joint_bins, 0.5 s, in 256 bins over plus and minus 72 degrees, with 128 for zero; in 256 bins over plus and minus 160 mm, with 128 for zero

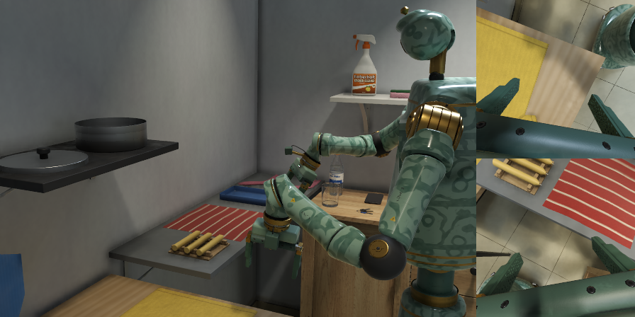R joints 43 48 -55 119 63 -91 52, 480 -202 160, 52 12 -85, 50 -84 19, 110. L joints 17 40 -19 115 90 -124 -14, 402 280 109, 13 -12 -98, -99 -3 -12, 110. Torso joints 420. Base. Camera 88 1441 652, 32 -92 -21, -94 -33 0

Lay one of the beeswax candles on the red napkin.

109 123 149 126 144 98 164 255 128 128 128 128 128 128 128 255 127 128 128 128
